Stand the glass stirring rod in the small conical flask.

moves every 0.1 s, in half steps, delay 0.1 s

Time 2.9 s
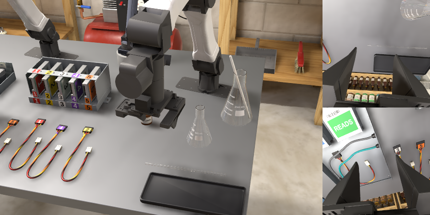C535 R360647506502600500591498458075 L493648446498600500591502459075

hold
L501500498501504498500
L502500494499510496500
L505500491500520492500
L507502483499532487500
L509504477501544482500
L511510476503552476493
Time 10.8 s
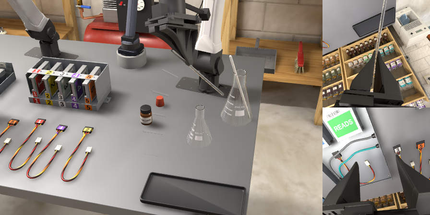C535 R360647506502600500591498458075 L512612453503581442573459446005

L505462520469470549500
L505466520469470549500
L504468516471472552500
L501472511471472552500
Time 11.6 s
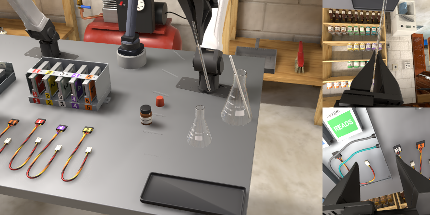C535 R360647506502600500591498458075 L517605460492562422596483477005

L493502496477488537500
L488504490
hold
hold
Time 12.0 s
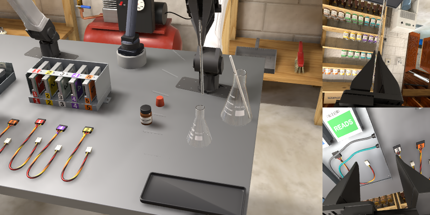C535 R360647506502600500591498458075 L517607461489555417598493483005

L491494489493500510500
hold
hold
L493498490
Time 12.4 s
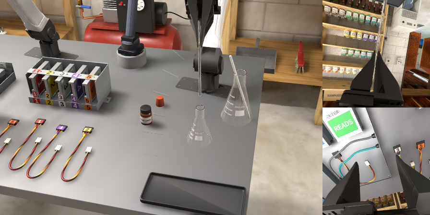C535 R360647506502600500591498458075 L517607460488554417598495483005

L492500485494502505500
L492506477
L493512473495502503500
L495516474
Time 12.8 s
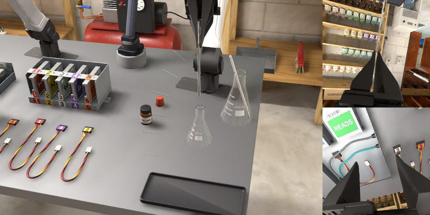C535 R360647506502600500591498458075 L516607459488553416598496483005

L496518478496502501500
L496516484
L497514489
hold
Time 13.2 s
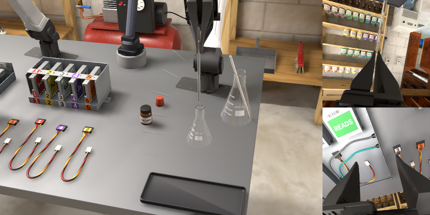C535 R360647506502600500591498458075 L516610458488554416599496483005

hold
hold
hold
L500498494
L500502494494504500500
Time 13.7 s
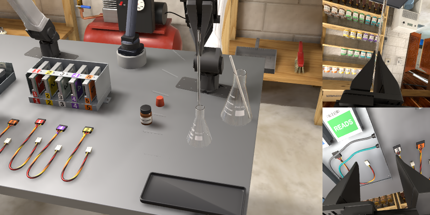C535 R360647506502600500591498458075 L516611458488553416598495483005

L500508494491504502500
L499516496
L500522494
L500530492491502502500
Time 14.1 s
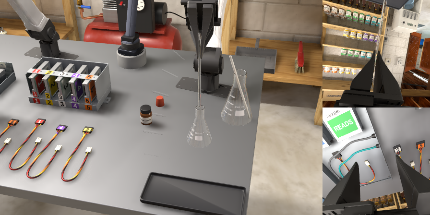C535 R360647506502600500591498458075 L517614458488553416598495483005

L503544490489502501500
L502558492
L505570491
L503572488
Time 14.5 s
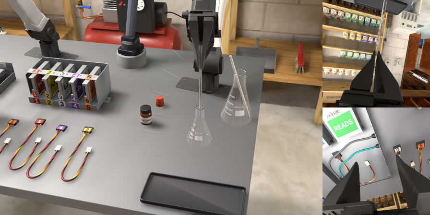C535 R360647506502600500591498458075 L518624458489553416599495484005

L499568487
L496560491491504502500
L494544492
L494528492491504502500
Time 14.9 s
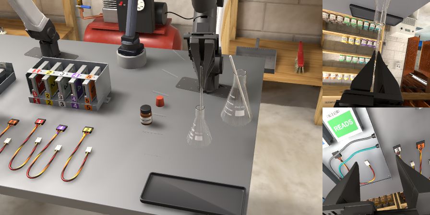C535 R360647506502600500591498458075 L518636459489554417599495484005

L492514491
L492506491493504502500
hold
hold
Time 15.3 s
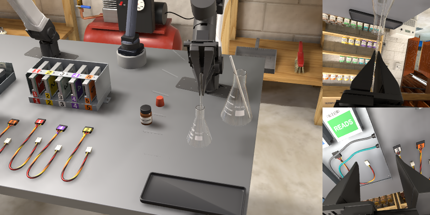C535 R360647506502600500591498458075 L518638459489553416598495483005

L493498494
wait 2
L495504496
L495508496496502501540
hold
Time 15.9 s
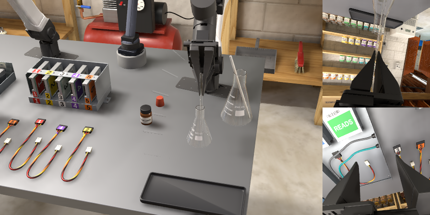C535 R360647506502600500591498458075 L518639458488553416598495483005

hold
hold
hold
hold
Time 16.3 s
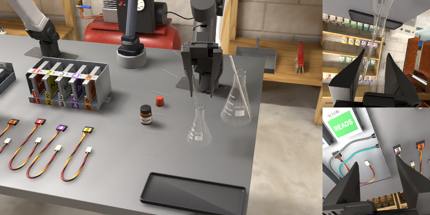C535 R360647506502600500591498458075 L518639458489553416598495483045

L494498498
L496492507
L497482518495504503505
L500464535495504503500
L503450553495504503510
L505430568
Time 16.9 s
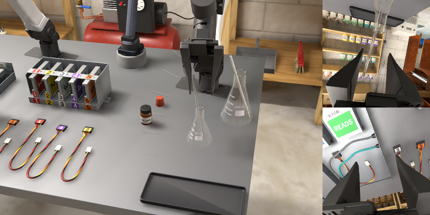C535 R360647506502600500591498458075 L518637460488550414598495483057

L505410576497506503503
L505408576497506503500
L508420573501504502500
L504440566503504503500
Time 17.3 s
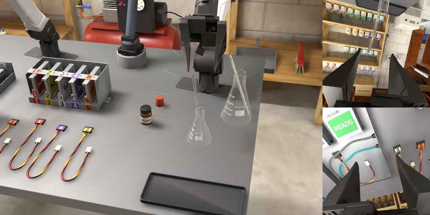C535 R360647506502600500591498458075 L519622468484543411598496481060

L503460553
L505480539
L509492527
hold
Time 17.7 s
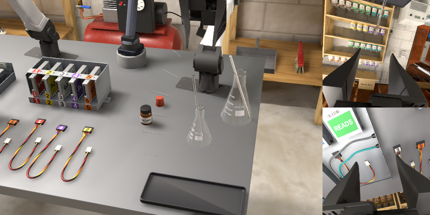C535 R360647506502600500591498458075 L518614474481543412597497477060

hold
hold
hold
hold
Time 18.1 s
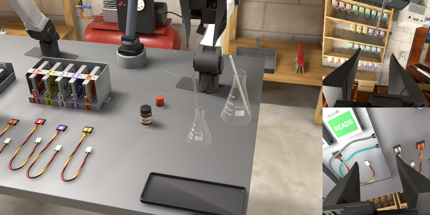C535 R360647506502600500591498458075 L518615475482545413598497478060

hold
hold
hold
hold
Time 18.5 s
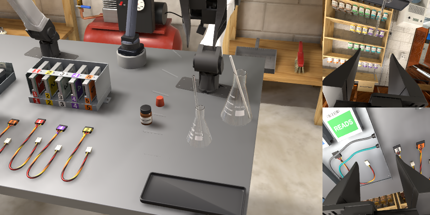C535 R360647506502600500591498458075 L518615475482545413598497478060

hold
hold
hold
hold
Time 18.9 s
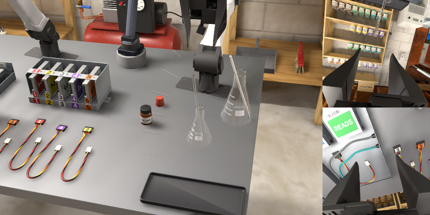C535 R360647506502600500591498458075 L518615475482545413598497478060

done
